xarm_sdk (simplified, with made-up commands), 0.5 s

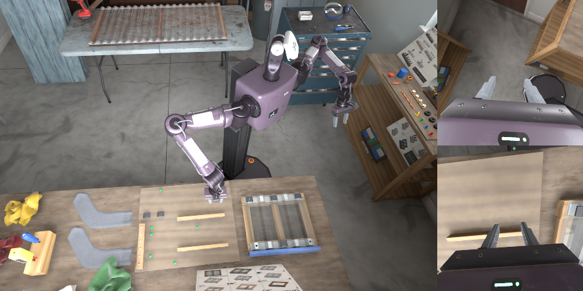R 198 -478 96, 0 1 -100, 59 80 0, 47. L 356 387 204, 35 -12 -93, -34 -94 -1, 62. Base. Camera 612 -854 1404, -42 39 -82, 67 75 2
right.set_servo_cartesian([198.1, -478.4, 95.6, 179.8, -0.4, 143.5])
right.set_gripper_position(361)
left.set_servo_cartesian([355.5, 386.7, 204.1, -179.3, -21.9, -19.8])
left.set_gripper_position(479)
base.move(0.0, 0.0, 0.0)

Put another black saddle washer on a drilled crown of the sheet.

right.set_servo_cartesian([132.9, -578.3, 94.5, 180.0, -0.2, 143.8])
left.set_servo_cartesian([355.6, 386.5, 204.0, -179.3, -21.9, -19.9])
base.move(-0.1, 0.0, 0.0)
